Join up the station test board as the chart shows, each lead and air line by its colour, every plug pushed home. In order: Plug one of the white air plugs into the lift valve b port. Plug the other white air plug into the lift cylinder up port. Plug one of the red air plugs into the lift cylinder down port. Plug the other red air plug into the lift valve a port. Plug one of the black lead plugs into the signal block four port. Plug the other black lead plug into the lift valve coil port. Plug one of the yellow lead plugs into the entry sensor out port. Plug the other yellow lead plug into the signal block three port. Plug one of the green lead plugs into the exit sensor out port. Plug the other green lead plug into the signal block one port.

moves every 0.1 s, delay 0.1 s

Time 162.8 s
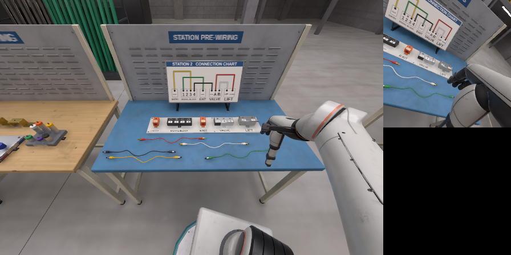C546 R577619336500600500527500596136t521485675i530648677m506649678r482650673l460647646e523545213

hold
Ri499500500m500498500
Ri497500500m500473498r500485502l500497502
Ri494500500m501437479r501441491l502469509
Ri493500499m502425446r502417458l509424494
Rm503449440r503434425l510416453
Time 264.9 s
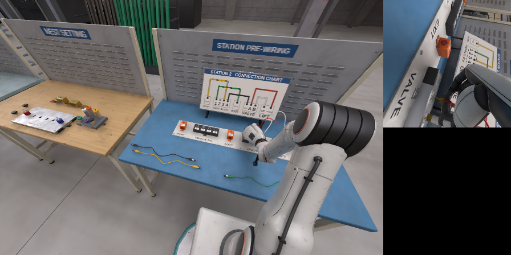C546 R609678406565545561433496574000t525550655i526579657m509564588r485562579l468559571e569555300

R500502500
R501500501
R501500502
R501500502
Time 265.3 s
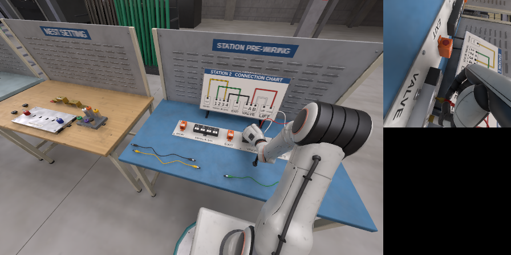C546 R610679406565545561433496574000t525550655i526579657m509564588r485562579l468559572e570556301

R499501499
R499501496t502513494i502489494l501500501
R499501496t503516492i503487492
Rt502515493
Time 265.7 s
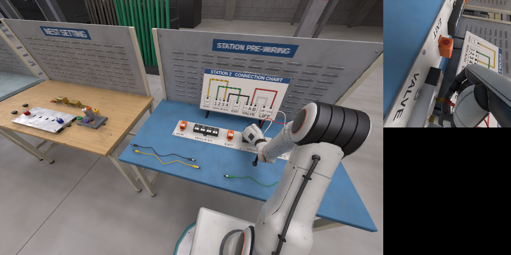C546 R610680406565545561433496574000t525550655i526579657m509564588r485562579l468559572e570556301

Rt502512494i502490494
Rt502514493i502487493
Rt502516491i502485491
Rt503518490i503483490
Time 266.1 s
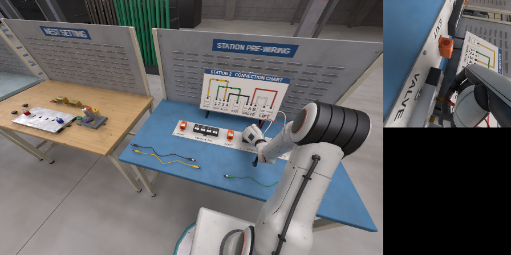C547 R610680406565545561433496574000t525551655i526579657m509564588r485562579l469559572e570556301

Rt503521489i504481489
Rt504523487i505479487
R499502499502500499500
R498505499504500498500
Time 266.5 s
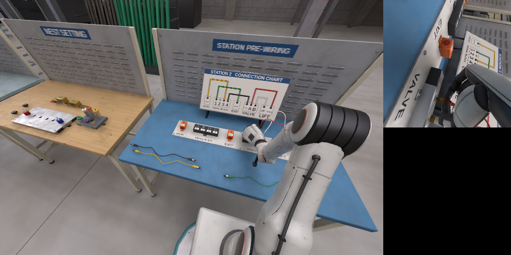C546 R610680406565545561433496574000t525551655i526579657m509564588r485562579l469559572e570556301

R499506498504500498500
R500506498
R500506498
R500507498
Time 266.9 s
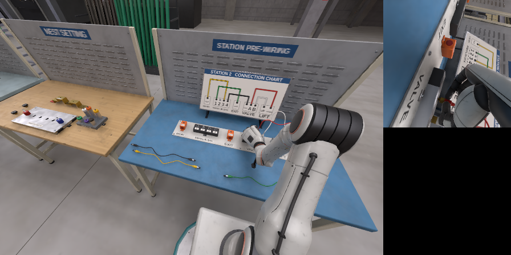C546 R609681406566540563433494574000t524551655i526579657m509564588r485562579l469559572e571559304

R500509498
R500510498
R500508498
hold
